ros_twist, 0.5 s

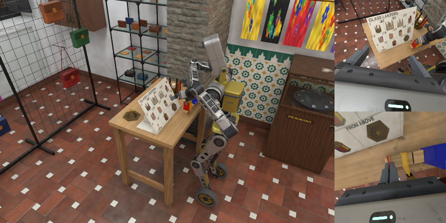R 298 -21 109, 30 -3 -95, -9 -100 0, 2. L 205 335 406, 66 -41 -63, -58 -81 -9, 110. Base. Camera -295 1506 1223, 36 -72 -59, -89 -45 -1

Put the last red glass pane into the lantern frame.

right_twist: {linear: {x: 0.001, y: 0.000, z: 0.082}, angular: {x: 0.00, y: 0.00, z: 0.00}}
right_gripper: {position: 0.000}
left_twist: {linear: {x: 0.000, y: 0.000, z: 0.000}, angular: {x: 0.00, y: 0.00, z: 0.00}}
left_gripper: {position: 0.110}
cmd_vel: {linear: {x: 0.000, y: 0.000}, angular: {z: 0.000}}
